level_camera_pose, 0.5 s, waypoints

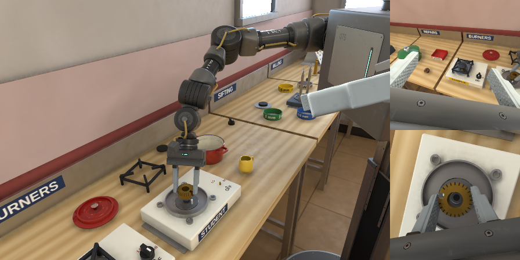R -57 513 627, -9 89 -44, -98 0 19, 49. L 124 106 264, -93 31 20, 31 34 89, 110. Camera 1464, -3 45 89, 100 6 0
R486628407491589456402500519049 L531527316407531520531534589110

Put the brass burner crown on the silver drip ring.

R486631407492589455402500518039
